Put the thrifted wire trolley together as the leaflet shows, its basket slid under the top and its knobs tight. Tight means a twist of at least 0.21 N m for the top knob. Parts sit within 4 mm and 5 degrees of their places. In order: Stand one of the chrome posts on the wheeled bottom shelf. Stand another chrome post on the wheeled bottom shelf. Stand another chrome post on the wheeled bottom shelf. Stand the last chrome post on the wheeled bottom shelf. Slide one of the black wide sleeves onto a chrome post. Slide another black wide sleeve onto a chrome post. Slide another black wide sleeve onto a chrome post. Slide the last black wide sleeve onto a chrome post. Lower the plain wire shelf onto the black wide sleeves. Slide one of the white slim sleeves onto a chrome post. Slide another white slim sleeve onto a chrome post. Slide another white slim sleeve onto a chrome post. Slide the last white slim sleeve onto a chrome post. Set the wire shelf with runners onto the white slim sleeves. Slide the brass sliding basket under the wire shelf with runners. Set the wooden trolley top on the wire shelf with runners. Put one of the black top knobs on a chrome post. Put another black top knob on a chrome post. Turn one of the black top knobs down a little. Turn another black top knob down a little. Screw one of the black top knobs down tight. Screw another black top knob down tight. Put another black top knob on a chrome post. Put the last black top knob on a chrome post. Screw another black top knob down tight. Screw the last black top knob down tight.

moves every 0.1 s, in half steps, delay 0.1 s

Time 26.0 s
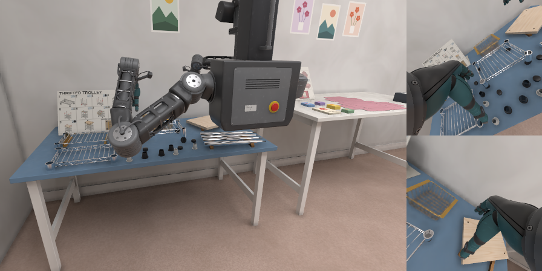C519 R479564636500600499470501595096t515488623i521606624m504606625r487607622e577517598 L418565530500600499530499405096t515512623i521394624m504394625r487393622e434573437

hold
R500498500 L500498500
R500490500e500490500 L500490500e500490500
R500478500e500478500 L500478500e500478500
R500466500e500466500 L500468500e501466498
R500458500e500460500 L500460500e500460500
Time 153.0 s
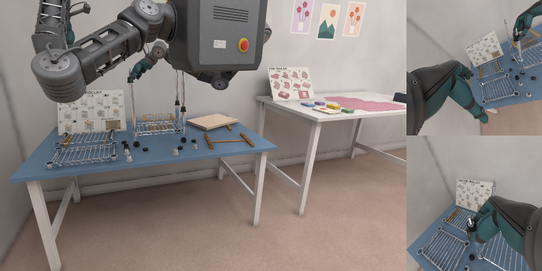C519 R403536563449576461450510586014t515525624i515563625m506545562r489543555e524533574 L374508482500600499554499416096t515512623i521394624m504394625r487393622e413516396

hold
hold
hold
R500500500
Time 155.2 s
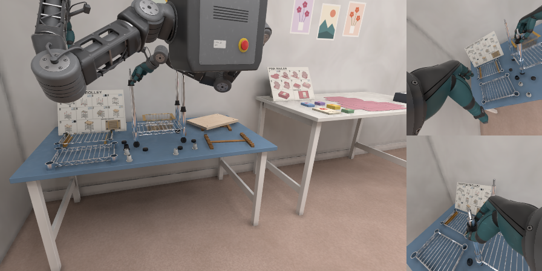C519 R404539562445577468450501587014t515526624i515564625m506545562r489543555e527536572 L374508482500600499554499416096t515512623i521394624m504394625r487393622e413516396

R500532500
R501558499
R501578499e521518490
R503590500503500500500
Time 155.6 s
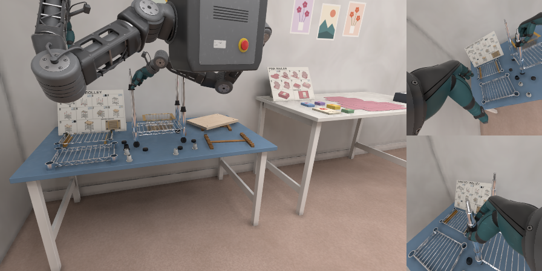C519 R404547562445577467450501587014t515526624i515564625m506545562r489543555e529538571 L374508482500600499554499416096t515512623i521394624m504394625r487393622e413516396

R501592501
R500592500t502513497i502491498
R500592500
R500584500e512514483
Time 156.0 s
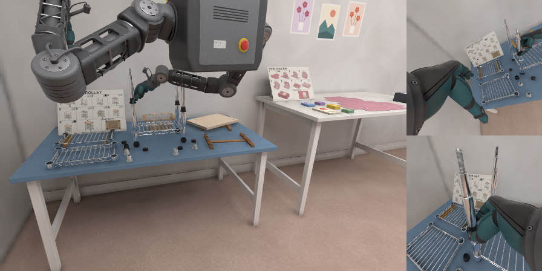C519 R404565562445577468450500587014t515526624i515564626m506545562r489543555e533542568 L374508482500600499554499416096t515512623i521394624m504394625r487393622e413516396

R500572500i501489497
R501550501
R500530500
R500512500
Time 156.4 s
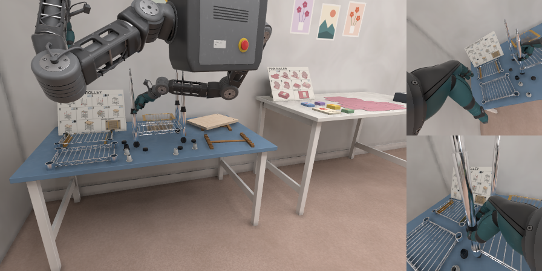C519 R404578562445577468450500587013t516527624i515565626m506545562r489543555e534545565 L374508482500600499554499416096t515512623i521394624m504394625r487393622e413516396

hold
hold
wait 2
Li499500500m500510500r500504501
Rt499512497 Li497500500m500534493r500524499
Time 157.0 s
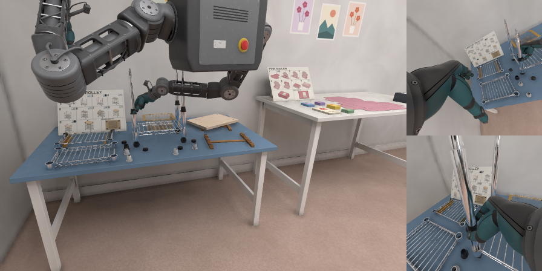C519 R404578562445577468450500587013t517526624i515564626m506545562r489543555e535545564 L374508482500600499554499416096t515512623i521394624m504394625r487393622e413516396

Li495500500m501555471r501558481
Li495500500m502549457r502560455
Lm502527461r503538450
Lr502511466
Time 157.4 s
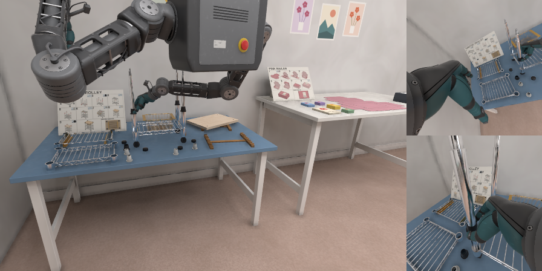C519 R404578562445577468450500587013t516526624i515564626m506545562r489543555e535545564 L374508482500600499554499416073t515512623i516395624m505453591r489457591e413516396

Lm500502493r501501485
Lm500500495
Lm500500496r500499497
hold
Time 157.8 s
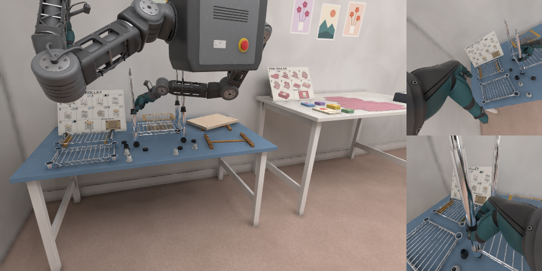C519 R404578562445577468450500587013t516526624i515564626m506545562r489543555e535545564 L374508482500600499554499416072t515512623i515395624m506456576r490460567e413516396

hold
hold
Rt498512497
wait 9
R500500500500500500500
hold
hold
hold
hold
R500500500
hold
hold
hold
R500504500t499507498i501493498 L498514510t500491502i500515502
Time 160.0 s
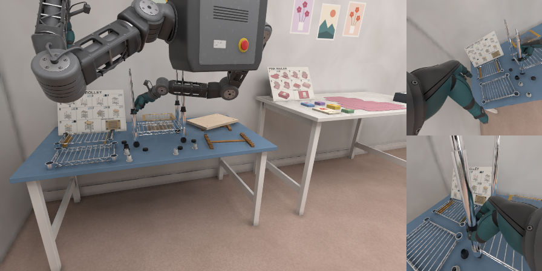C519 R404578562445577468450500587013t515527624i515564626m506545562r489543555e535545564 L374508482500600499554499416072t515512623i515395624m506456574r490459566e413516396

R503508500t500501500i500499500 L497534523501500499500t500488502i500517502
R503508500t500498500i500502500 L494562540503502494500t500488501i500515501
R504506501t500497500i500504500 L491584554504502493500t500490500i500511500
R510502504t499492500i500510500m500500502r500499502 L488602565506502492500t500491500i500511500
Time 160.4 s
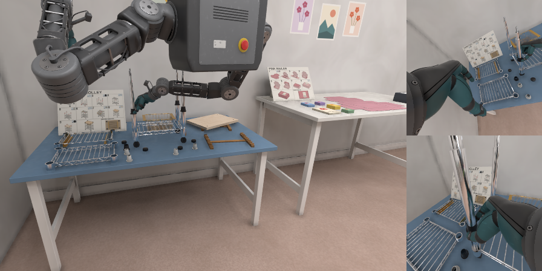C519 R404578562444577468450500587016t516525624i515566626m506545562r489543555e535545564 L373517487503600500553499415051t515500625i515412626m506456574r490459566e414516396

R518496510t499491500i500511500m500499506r500499505 L489608572506502492500t500490500i500511500e487492504
R535486519501500499500t498492500i500507500r501497506 L488612573506502492500t500490500i500504500
R549482522t499499500i500501500m500500506r501498506 L488612576506502492500t500491500i500505500
R570494515503502494500t500502500m500500506r501499505 L488612576506502492500t500491500
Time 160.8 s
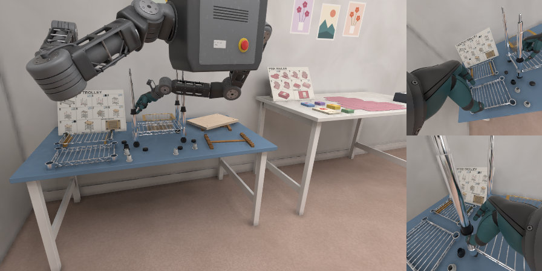C519 R409577564445577469450499587029t515516624i515576626m506544568r490540561e538545565 L371539501509600503552498414034t515488625i515422626m506456574r490459566e411515397

R585512504503504489500t500503500r500500504e571504512 L489612575506502492500t500498499i500507499
R601532489504508485500t500502500m500499503e576508501 L488612573507502493500t501486497i502518496m500500497r500500497
R609546478506510483500e581512489 L489612575507502490500t500497499i500504499m500499500r500501500
R615554469507512479500m500500501e581512480 L497610575510504487500t499500501i499495501m500500501e459520559
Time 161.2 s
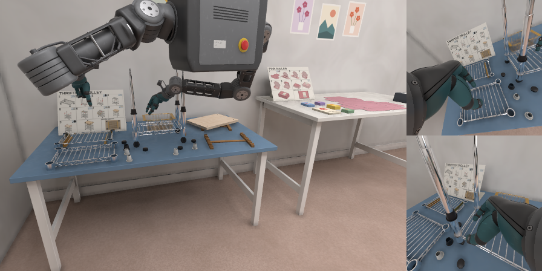C519 R426580565450582473454501589026t515519624i515575626m506544573r490540565e552546568 L369561516515599506550498413017t516478623i516435624m506456573r490459565e402514404

R616550468509514478500e575508477 L506608575513506482500t499505501e481550563
R618542464510516473500e567508474 L519606577516506476500e503574569
R619538459510516470500e558508471 L527606577517508472500i500498500e516584574
R617532454512518469500e549506470 L533610568517508469500e529586575
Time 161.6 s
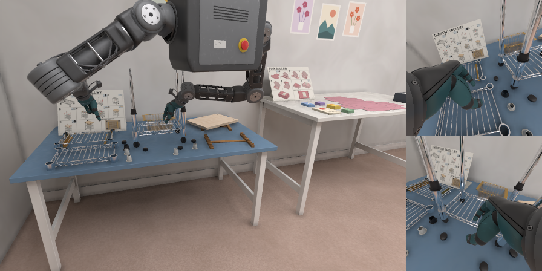C519 R450590558462591483463502593026t515519624i515575626m506544574r490540566e567549563 L372583530529595513546498411024t515481624i515426626m506456574r490460566e397521416

R617530454513518468500e546504470 L532612558517508469500
R618526461512516469500e550498474 L532614544517508472500
R622526474509514475500e563490481 L531608532516506476500
R619522491506510483500e578474494 L527586522512504480500
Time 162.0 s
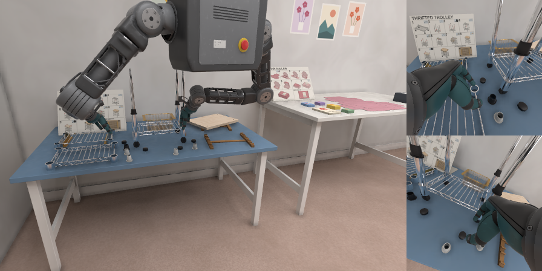C519 R475596550479598494474501597026t515519624i515575626m506544574r490540566e578549557 L379604541549585520540499408025t515481624i515426625m506456574r490460566e403537431

R612520503504506490500e585460507 L520558514507504487500
R586514511 L507528507
R556510509 L500510503501500499500
R527504505
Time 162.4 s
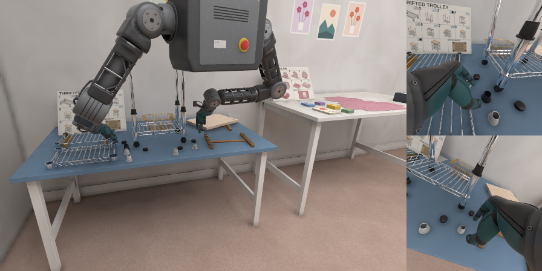C519 R495600551485599497478499597026t515519624i515575626m506544574r490540566e593542557 L383615544556579523538500407025t515481624i515426625m506456574r490460566e408544440

hold
hold
hold
hold
L508506503
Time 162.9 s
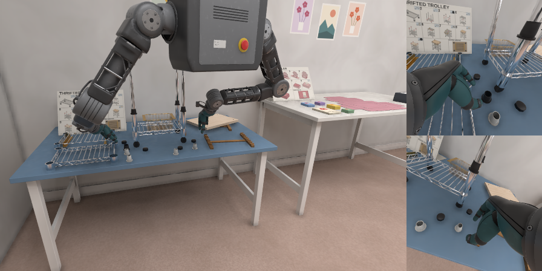C519 R497600551485599497478500598026t515519624i515575626m506544574r490540566e597540558 L383615544556579523538500408025t515481624i515426625m506456574r490460566e408544440

L517512509
L531524520
L539532526
L539538526
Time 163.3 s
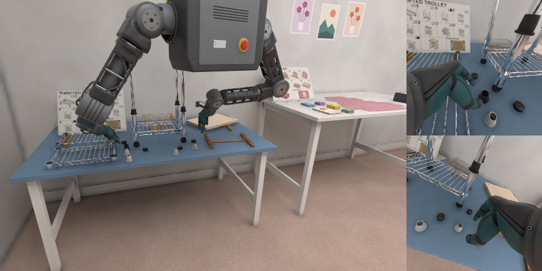C519 R497600551485599497478500598026t515519624i515575626m506544574r490540566e597540558 L387618547556579523538500408025t515481624i515426625m506456574r490460566e410546441

L529536519
L517534512
L510532504
L506524503
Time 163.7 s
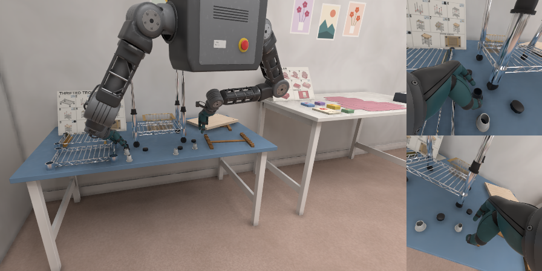C519 R497600551485599497478500598026t515519624i515575626m506544574r490540566e596540558 L392625550556579523538500408025t515481624i515426625m506456574r490460566e414549446

L504516501
hold
hold
hold
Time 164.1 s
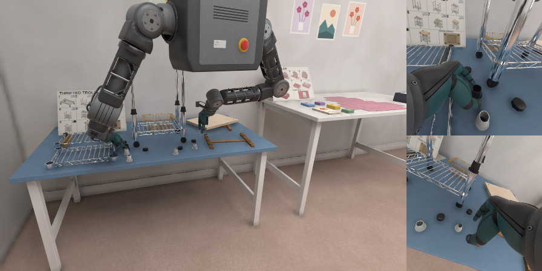C519 R497600551485599497478500598026t515519624i515575626m506544574r490540566e596540558 L393628550556579523538500408025t515481624i515426625m506456574r490460566e415550448

hold
Lt500495500i500505500
hold
Li500505500
Lt500496500i500505500
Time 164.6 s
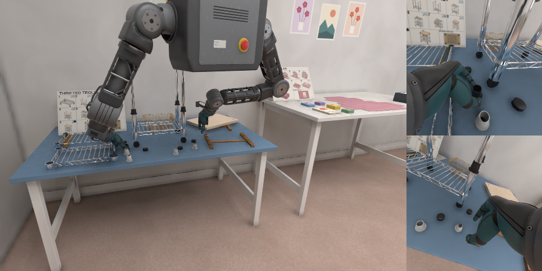C519 R497600551485599497478500598026t515519624i515575626m506544574r490540566e596540558 L393628550556579523538500408019t515477624i515430625m506457574r490460566e415550448

Li500505500
Lt500497500i500505500
Lt500496500i500505500
Li500503500
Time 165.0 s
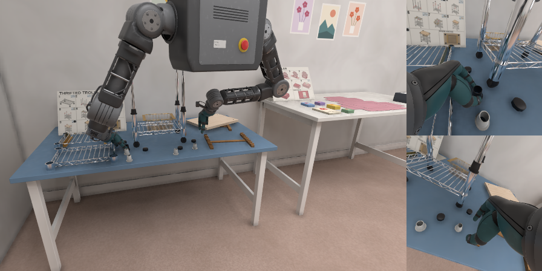C519 R497600551485599497478500598026t515519624i515575626m506544574r490540566e597540558 L393628550556579523538500408013t515474624i515435626m506457574r490460566e415550448

Li500504499r500499500
Lt501493498i501508497m500500498r500499498
Lt501489497i502512496m500500497r500500497
Lm500500497r500500497
Lt501488497m500500497r500500497
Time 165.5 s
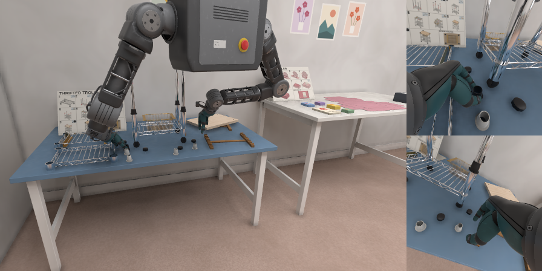C519 R497600551485599497478500598026t515519624i515575626m506544574r490540566e597540558 L393628550556579523538500408012t515473624i516437625m506456573r490460564e415550448

Lm500500497r500500497
Lm500500497r500500497
hold
L500498500m500500497r500499497
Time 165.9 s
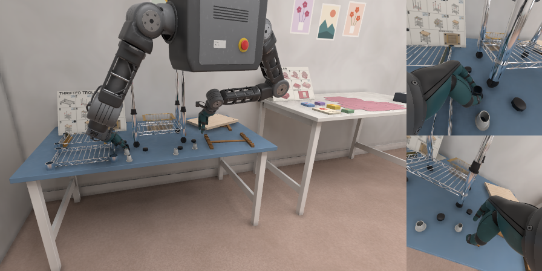C519 R497600551485599497478500598026t515519624i515575626m506544574r490540566e596540558 L393628550556579523538500408011t515473624i516437625m506456569r490460560e415550448

hold
L500498500
L500494500i501511497m500500497r500499498
L500488500
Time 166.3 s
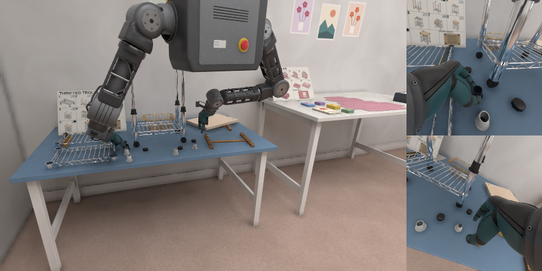C519 R497600551485599497478500598026t515519624i515575626m506544574r490540566e596540558 L393627550556579523538500408011t515473624i516437625m506456566r490459558e415550448

L500472500
L499456501m500499498r499499499
L494434506
L487416513
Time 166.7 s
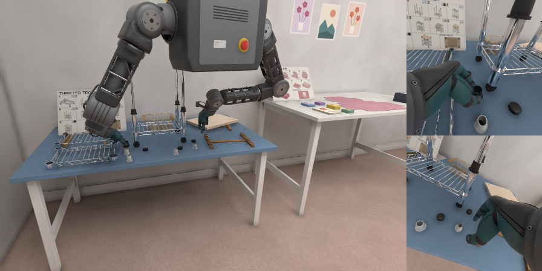C519 R497600551485599497478500597026t515519624i515575626m506544574r490540566e597540558 L393621550556579523538500408012t515473624i515436625m507456563r490457556e413548445

L478398524500498500500
L471388533500496500500
L465382542500496500500
L464380543501496499500
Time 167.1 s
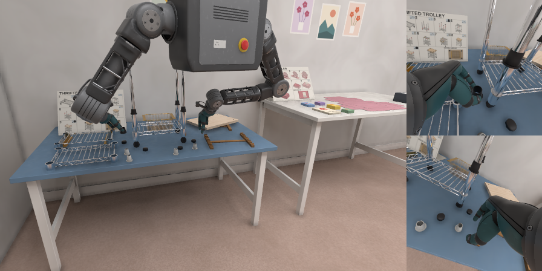C519 R497600551485599497478500597026t515519624i515575626m506544574r490540566e597540558 L388600555555580524540500408012t515473624i515436625m507455562r489457556e407544441

L464380546501496499500
L468380545501496499500
L474380548500496500500
L485380551500496500500
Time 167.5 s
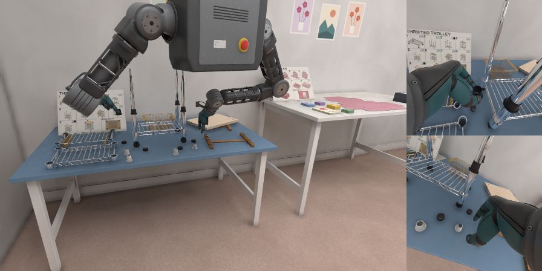C519 R497600551485599497478500598026t515519624i515575626m506544574r490540566e597540558 L381577565555579526543500410012t515473624i515436625m507455562r489457556e399538445

L498380555
L508382560500498500500
L512382561500498500500
L513382562500496500500
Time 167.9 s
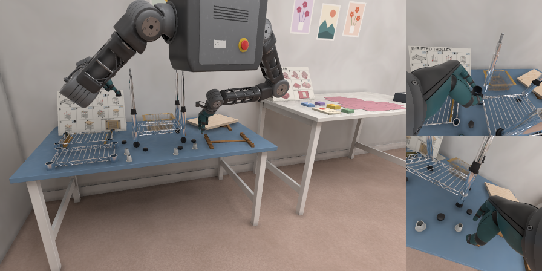C519 R497600551485599497478500598026t515519624i515575626m506544574r490540566e597540558 L381553576554580527545500411012t515473624i515436625m507455562r489457556e393533455

L513384562
L512386564501496499500
L509390561501496499500
L508398557500494500500
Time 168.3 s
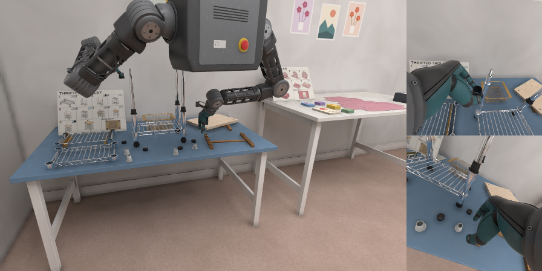C519 R497600551485599497478500598026t515519624i515575626m506544574r490540566e596540558 L383530589554579529547500412012t515473624i515436625m507455562r489457556e389527469

L506422544
L504448530500496500500
L501478513
L501492504
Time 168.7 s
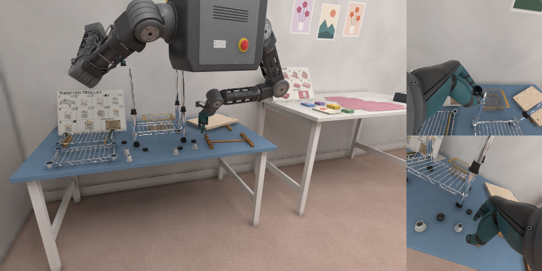C519 R497600551485599497478500598026t515519624i515575626m506544574r490540566e596540558 L384516597553579530550500413012t515473624i515436625m507455562r489457556e387520481

hold
hold
hold
L506504506
L512506516
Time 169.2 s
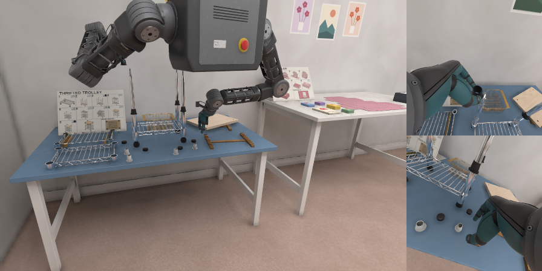C519 R497600551485599497478500598026t515519624i515575626m506544574r490540566e596540558 L384515597553579531550500414012t515473624i515436625m507455562r489457556e387519482

L524512527
L529512533
L529514530
L521510522
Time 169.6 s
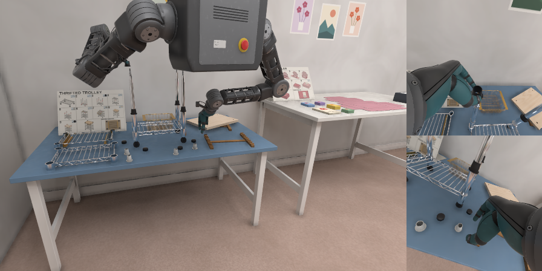C519 R497600551485599497478500598026t515519624i515575626m506544574r490540566e596540558 L389518602553579531550500413012t515473624i515436625m507455562r489457556e389520485

L511506511
hold
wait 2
L500502500t500489497
L500506500
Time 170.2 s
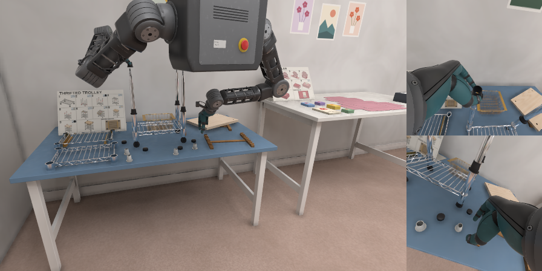C519 R497600551485599497478500598026t515519624i515575626m506544574r490540566e596540558 L391519604553579531550500413012t515473624i515436625m507455562r489457556e390521488

L499512501499500499500
L499514501496500499500
L499512501493500496500
L499510504493500496500
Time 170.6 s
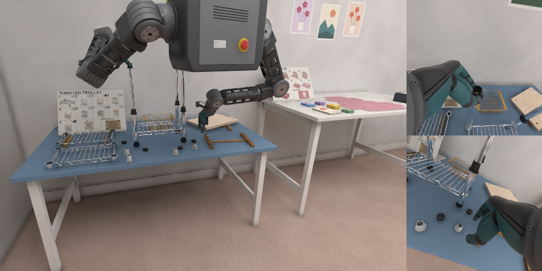C519 R497600551485599497478500598026t515519624i515575626m506544574r490540566e596540558 L391521605553579530550499413012t515472624i515436625m507455562r489457556e391521488

L499512504492500494500
L499512504492500494500
L497512506493500496500
L497510506493500496500
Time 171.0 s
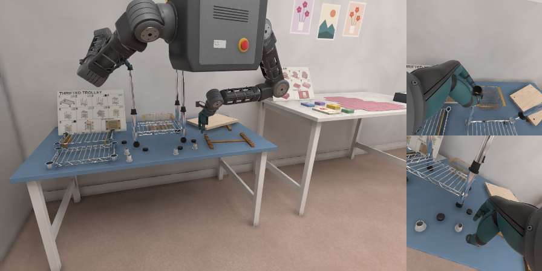C519 R497600551485599497478500598026t515519624i515575626m506544574r490540566e596540558 L391523605556579525550492414012t515472624i515436625m507455562r489457556e391520490

L497512506490500496500
L497510506490500496500
L497510506490500496500
L499512504493500496500
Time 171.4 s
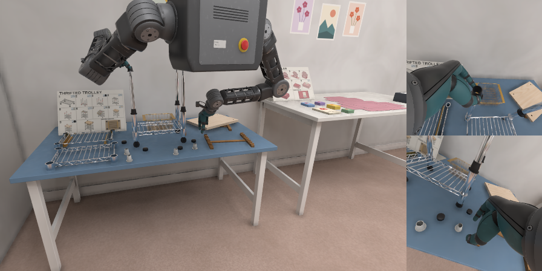C519 R497600551485599497478500598026t515519624i515575626m506544574r490540566e596540558 L390525606558579521550486414012t515472624i515436625m507455562r489457556e392518492

L499514504494500497500
L499514501
L499512499501500501500
L499512499504500501500
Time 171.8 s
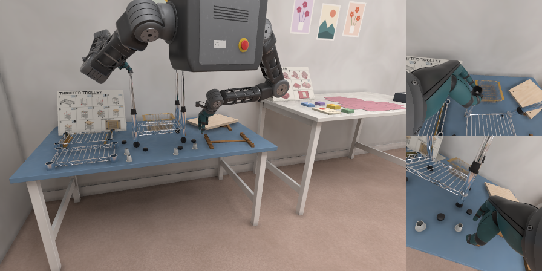C519 R497600551485599497478500598026t515519624i515575626m506544574r490540566e596540558 L390527607560578517549481415012t515472624i515436625m507455562r489457556e392517494

L500512497506500503500
L501512499507500504500
L501512499508500506500
L500512500507500504500
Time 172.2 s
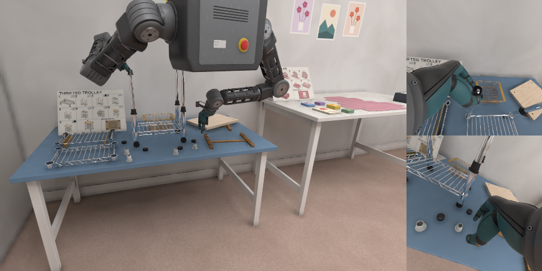C519 R497600551485599497478500598026t515519624i515575626m506544574r490540566e596540558 L390530606558579520550485414012t515472624i515436625m507455562r489457556e392520492

L500512500
L500512500503500500500
L499514501
L499514501
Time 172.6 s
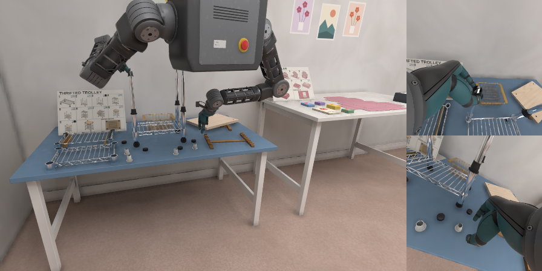C519 R497600551485599497478500598026t515519624i515575626m506544574r490540566e597540558 L390532606557579523550489414012t514472624i515436625m507455562r489457556e393522490

L501512501
L501512501
L501510501
L499510501497500500500
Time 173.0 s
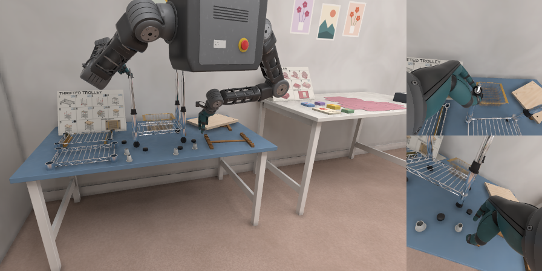C519 R497600551485599497478500598026t515519624i515575626m506544574r490540566e596540558 L390535606557579523550489414012t514473624i515437625m507455562r489457556e393523490

L499508501496500499500
L499510501496500499500
L501512501494500497500
L503508500499500499500
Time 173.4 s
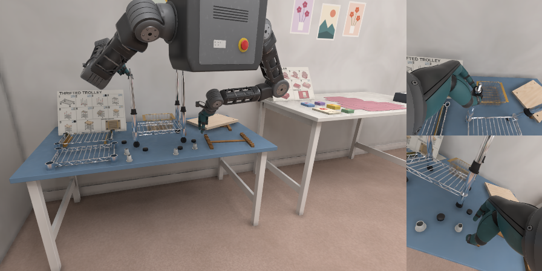C519 R497600551485599497478500598026t515519624i515575626m506544574r490540566e596540558 L389536607558579522550487414012t514473624i515437625m507455562r489457556e394523490

L503502497507500504500
L503504492514500509500
L504506487517500509500t502488497i501509497
L507508487515500507500
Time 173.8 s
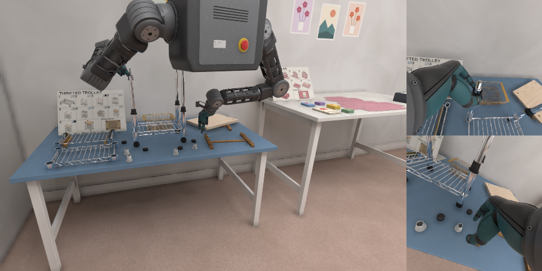C519 R497600551485599497478500598026t515519624i515575626m506544574r490540566e596540558 L390538606556579524550491414012t514473624i515437625m507455562r489457556e394524488

L504504490511500506500e496512473
hold
hold
hold
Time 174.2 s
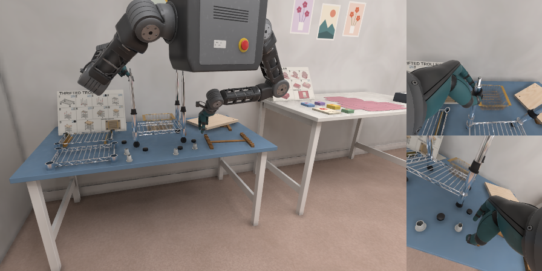C519 R497600551485599497478500598026t515519624i515575626m506544574r490540566e597540558 L391538604553579530550500413012t515473624i515437625m507455562r489457556e393527483

hold
L500518500
L499540501
L500568500
